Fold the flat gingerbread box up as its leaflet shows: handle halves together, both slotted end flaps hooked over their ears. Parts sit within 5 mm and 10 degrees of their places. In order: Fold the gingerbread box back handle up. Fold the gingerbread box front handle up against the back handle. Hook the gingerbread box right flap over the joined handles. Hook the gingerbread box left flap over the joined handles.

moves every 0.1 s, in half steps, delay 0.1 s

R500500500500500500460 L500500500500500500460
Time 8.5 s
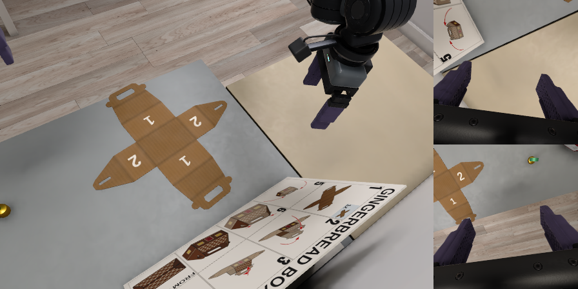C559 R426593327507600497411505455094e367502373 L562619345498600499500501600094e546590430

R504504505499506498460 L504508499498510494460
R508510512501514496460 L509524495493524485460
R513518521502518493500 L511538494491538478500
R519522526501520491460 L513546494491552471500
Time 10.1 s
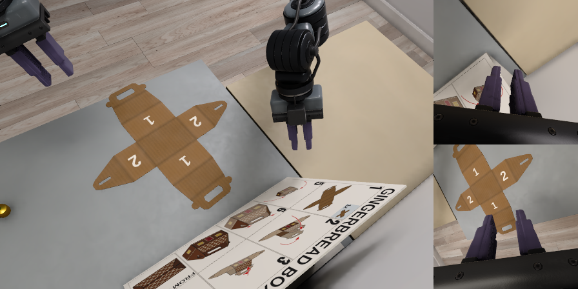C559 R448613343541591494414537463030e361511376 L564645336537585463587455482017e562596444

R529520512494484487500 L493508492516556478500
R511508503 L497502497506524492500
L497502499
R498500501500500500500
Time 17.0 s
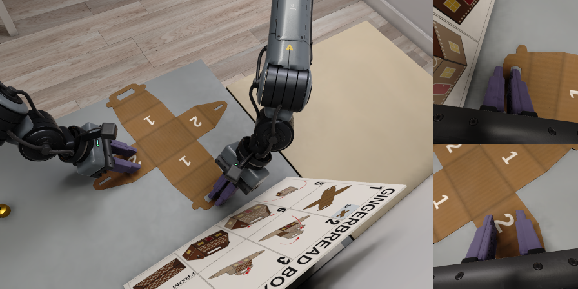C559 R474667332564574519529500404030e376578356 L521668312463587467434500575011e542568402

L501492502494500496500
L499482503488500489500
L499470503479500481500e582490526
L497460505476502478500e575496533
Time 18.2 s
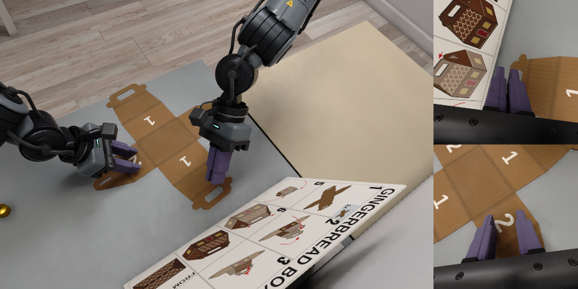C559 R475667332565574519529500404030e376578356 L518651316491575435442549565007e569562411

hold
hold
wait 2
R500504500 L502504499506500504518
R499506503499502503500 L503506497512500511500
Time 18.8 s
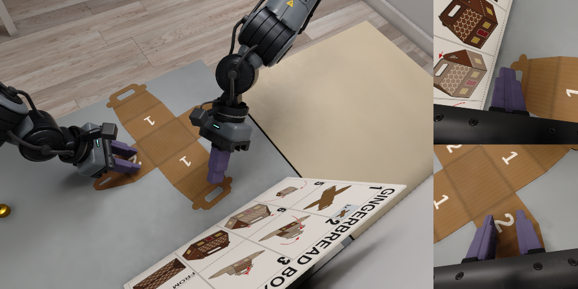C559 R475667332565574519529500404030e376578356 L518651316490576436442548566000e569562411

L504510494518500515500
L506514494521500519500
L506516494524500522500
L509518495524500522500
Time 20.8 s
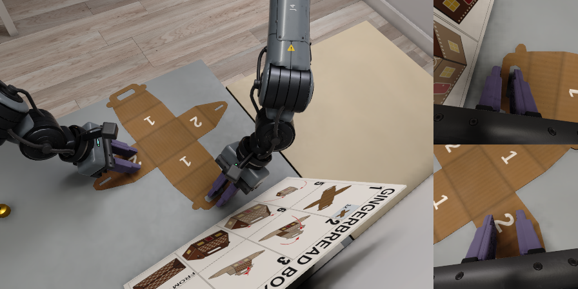C559 R475667332564574518528499404030e376578357 L521668312463587467434500575017e540569402

hold
L499508503500500500497
hold
L499508503500500500497
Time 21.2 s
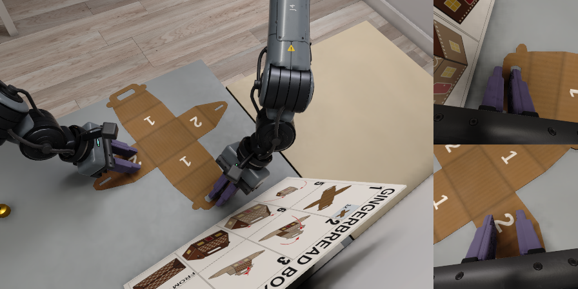C559 R475667332564574518528500404030e376578357 L521668312462587467434500575012e540569402

R499506503
hold
L497506503497500499496
L497502505497498497508
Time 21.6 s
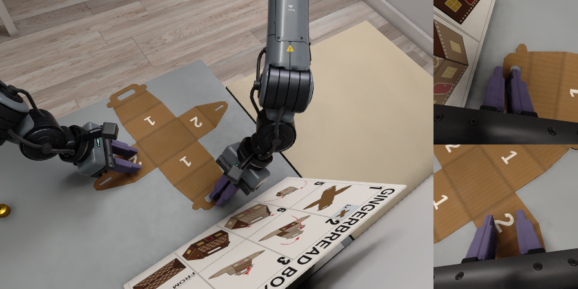C559 R475667332564574518528499404030e376578357 L521668312463587467434500575011e541569402

L497494503494500494500
L497480503486500488500e578502528
L495466504477500482500e592506538
L496460506474502479500e578506540
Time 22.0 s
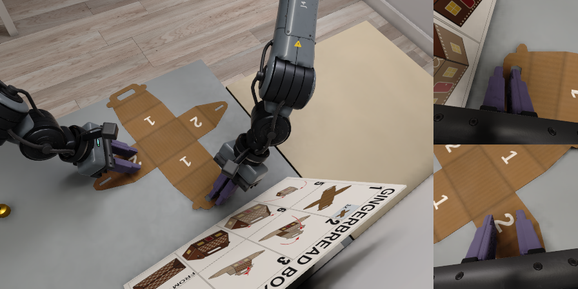C559 R475667332564574519528500404030e376578356 L521666312468587461434509574011e551569405

L494460506474502479500
L492462509474500479500
L489460512474500479500
L490464514477500480500
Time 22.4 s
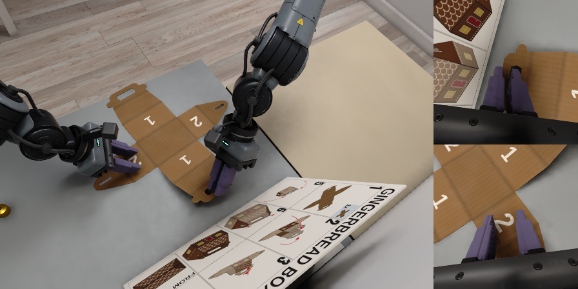C559 R475667332564574519528500404030e376578356 L519656314485580442439539569011e568569414

L489470512479502481500
L491478511486502488500
L494488506492500494500
L501506497503500503500
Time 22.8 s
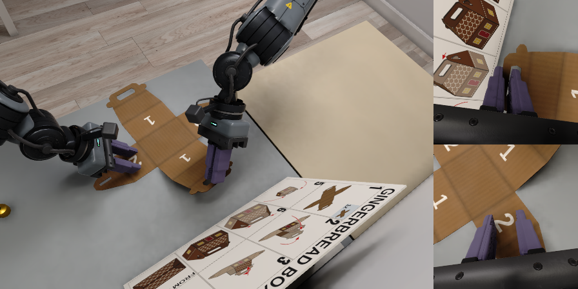C559 R475667332564574519528499404030e376578356 L517650316494573432445554563011e571568415

L509526489518500515500
L513536488524500522500
L512538490524500522500
L510538491526500521500
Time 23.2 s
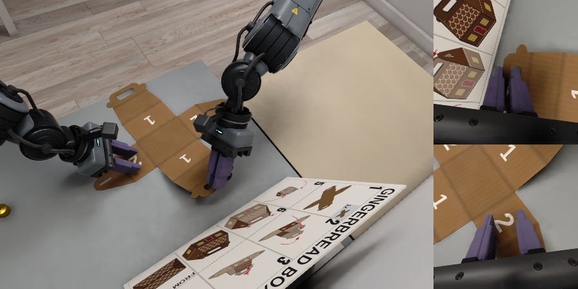C559 R475667332564574518528499404030e376578357 L519654314486578439440542568011e568569414

L508536491526500521510
L507532496526500521509
L504526499524500522500
L502522499521500519500
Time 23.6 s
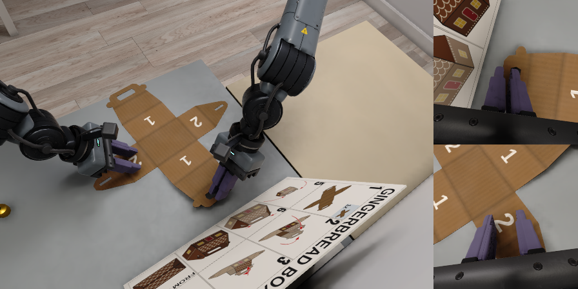C559 R475667332564574518528499404030e376578357 L521663312471586458435514574009e554570407

L500522500517500513500
L500512500511500507500
hold
L504500501500498500500
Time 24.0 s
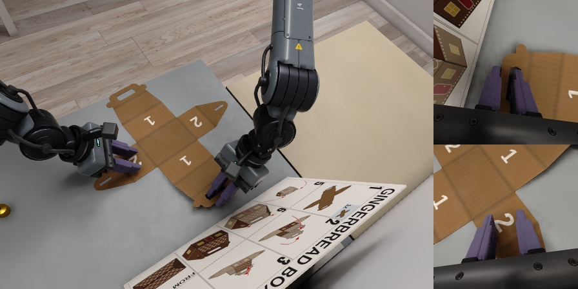C559 R475667332564574518528499404030e376578357 L520666312463586467434501575018e541569402

hold
hold
hold
hold
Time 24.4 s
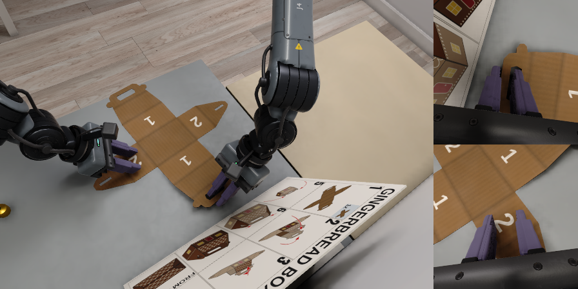C559 R475667332564574518528499404030e376578357 L520666312463586466434501575018e541569402

L503506501
L503510501500500500497
hold
hold
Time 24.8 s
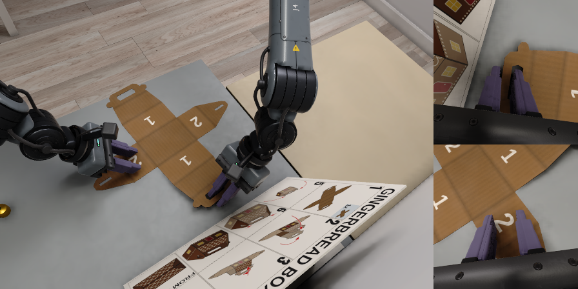C559 R475667332564574518528499404030e376578357 L521667312463586466434501575015e539570402

L503502501500500500497
hold
L500500500502500499497
Le500498500
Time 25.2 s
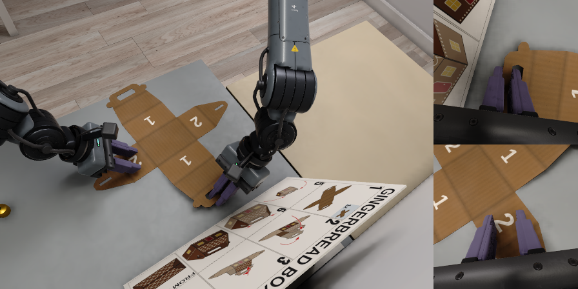C559 R475667332564574518528499404030e376578356 L521668312463586466434500575011e538570402

Le513498502
L501498502
L499484503503500503500
L497468505506500506500
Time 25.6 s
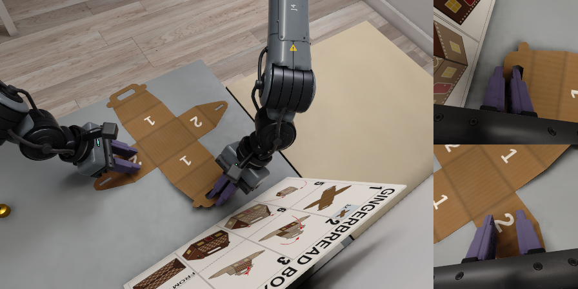C559 R475667332564574518528499404030e376578356 L521667312463587467434500575011e539570402

L491448511509500508500
L487432517512500511500
L480430523515500514500
L478438528515500514507
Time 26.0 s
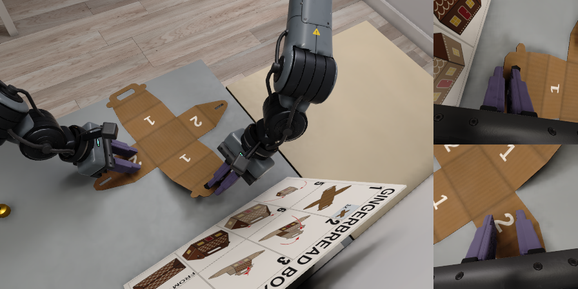C559 R475667332564574518528499404030e376578357 L518654315456586474434489574010e549564402

L476448529512500511500
L476456529509500508500
L470462533506500506500
L470468537504500505500
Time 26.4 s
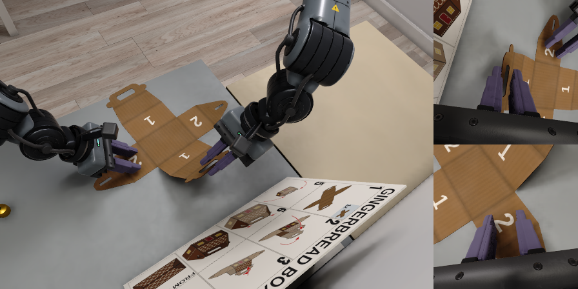C559 R475667332564574518528499404030e376578357 L512642322450584481435478573018e561560405

L475476541
L482484543496500501500
L489490544494500500500
L493494542491500499500
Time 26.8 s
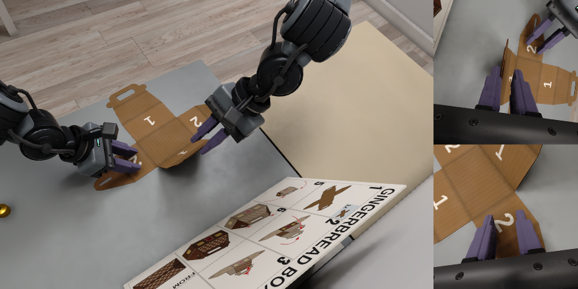C559 R475667332564574518528499404030e376578356 L508638331450584479435479573018e571562412

L498496534493500498500
L502498527497500499500
L500498515497500499500
hold
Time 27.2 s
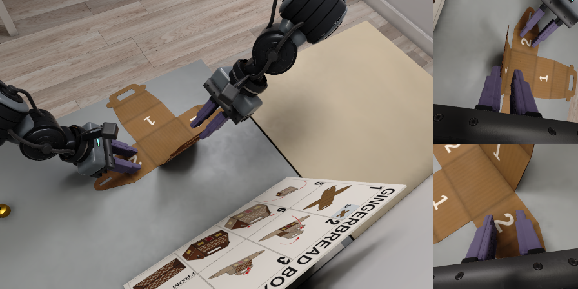C559 R475667332564574518528499404030e376578357 L508637337451584475434483573018e576564417

hold
L500500500502500499497
hold
hold
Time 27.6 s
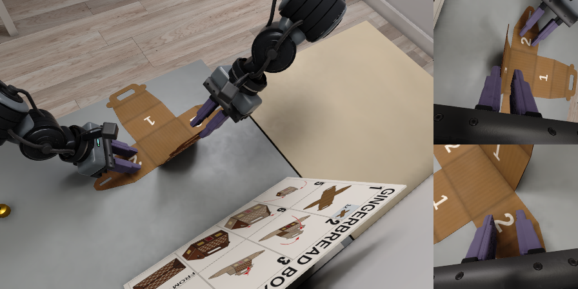C559 R475667332564574518528499404030e376578357 L508637337451584476434483573018e577564418

hold
L500500500500500500497
hold
L501500502500500500497
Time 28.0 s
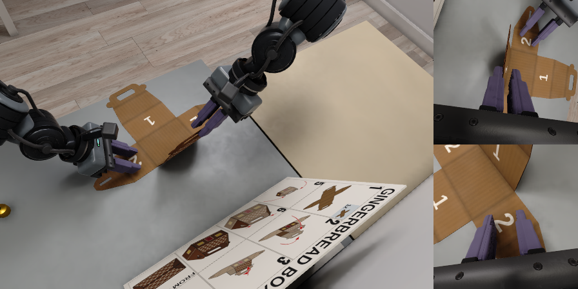C559 R475667332564574518528499404030e376578357 L508637337451584476434483573012e577564418

hold
L500502500500500500497
hold
L498500501501500502497
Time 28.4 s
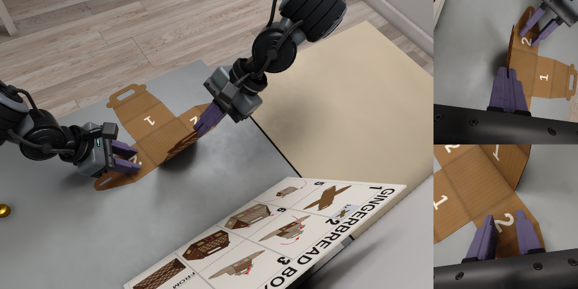C559 R475667332564574518528499404030e376578357 L508637337451584476434483573001e577563418

hold
hold
L498500501498500501500
L497500503497500499500
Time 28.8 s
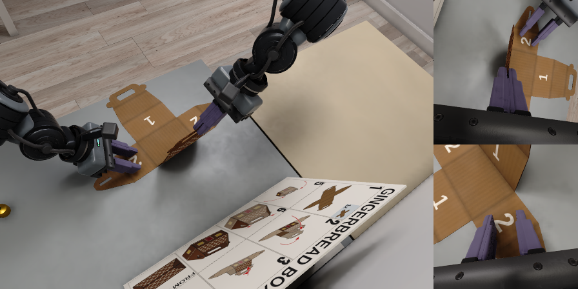C559 R475667332564574518528499404030e376578357 L508637337451584476434483573001e577563418

L484498516489500491500
L472494532481500485500e519516527
L464498539483500487500
L465506536488500489500
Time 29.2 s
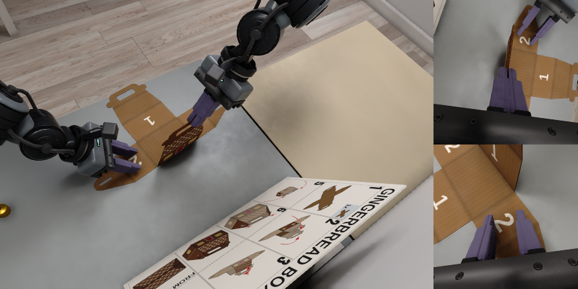C559 R475667332564574518528499404030e376578356 L504636341458585468433495574001e579565420

L466514538489500491500
L463522541489500493500
L462528539489500491500
L465530536486500490500
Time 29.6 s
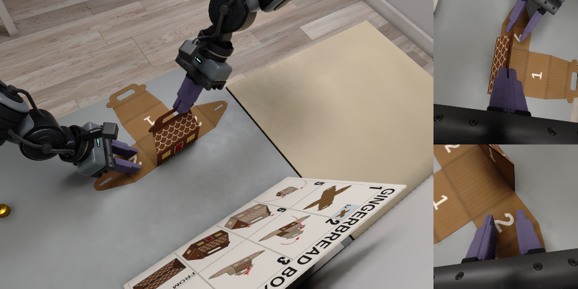C559 R475667332564574518528500404030e376578357 L497638350464585461433507574001e580568423

L467528536482500485500
L469524533479500481500
L470524531474500479500
L471526528474500477500
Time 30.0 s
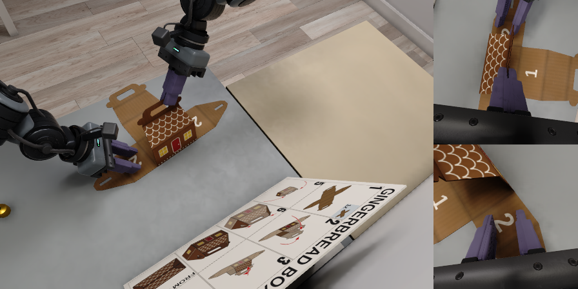C559 R475667332564574518528499404030e376578356 L490644357475582448436526572001e577573425

L474524525477500480500
L483518518482500485500
L498498501497500499500
L512480486515500514500
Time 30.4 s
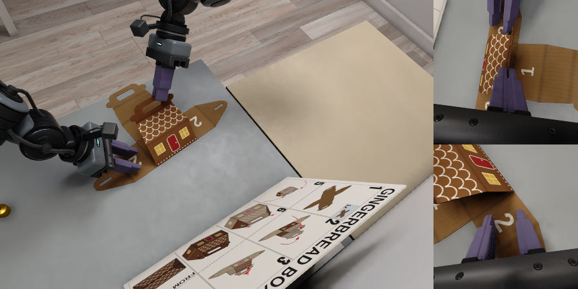C559 R475667332564574518528499404030e376578356 L486648362486576437440545567001e573576423

L523470474524500524500
L530466467525500526500
L534468462525500526500
L537472459527500527500
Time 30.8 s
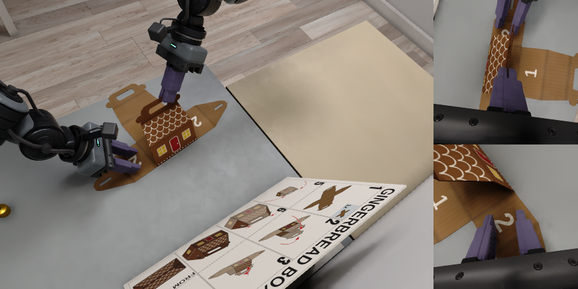C559 R475667332564574518528499404030e376578356 L491641356474583451435523573001e577576426

L539478456527500527500
L539484456527500527500
L539490456527500527500
L536494461524498524517
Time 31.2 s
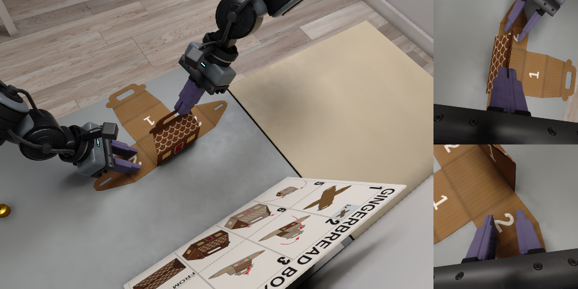C559 R475667332564574518528499404030e376578356 L499637347457585469434494575001e579570424

L522496476515498514500
hold
L500500500501500502500
hold
